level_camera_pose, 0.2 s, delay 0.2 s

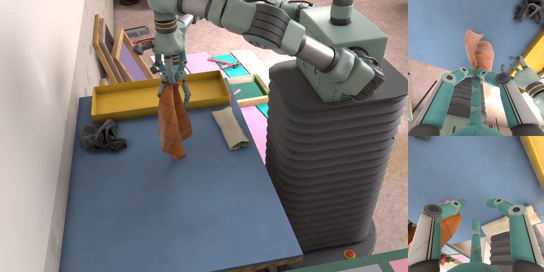R -147 831 1241, -1 97 -24, 88 13 46, 44, tips 0 -30 147, 26 15 147, -26 15 147. L -127 610 1048, 0 100 0, -88 0 48, 3, tips 0 8 147, 8 -6 148, -10 -5 147. Base. Camera 961, -3 62 78, 100 5 0
R463708560499597476588513546044t500500500i500500500m500500500 L468652512500600500412500548003t500500500i500500500m500500500 B500500500

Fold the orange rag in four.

R462704553498590457593517532044 L469653510500600500420500560009t500483490i478514484m520511487
